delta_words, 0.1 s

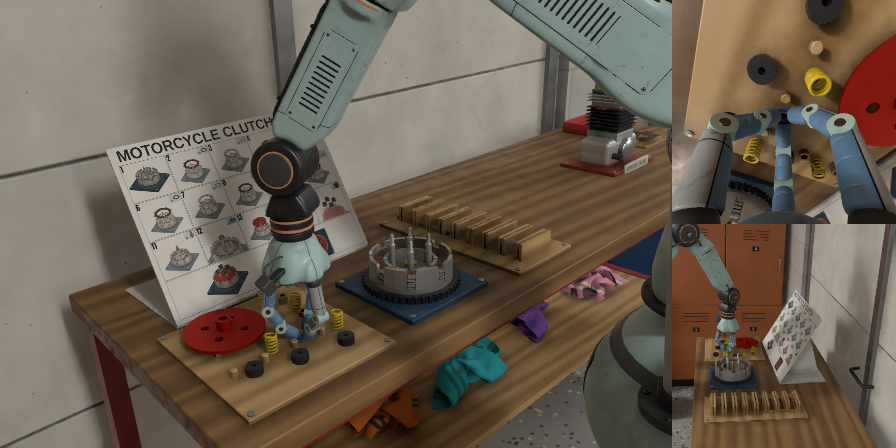R -76 471 782, 1 100 -1, -63 1 78, 10, tips 0 -12 144, 12 6 145, -12 6 145. Base. Camera 1334, -2 37 93, 100 6 0

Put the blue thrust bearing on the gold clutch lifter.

R right 1 down 2 tipaway 0 close 10t500507497i489494494m511494494
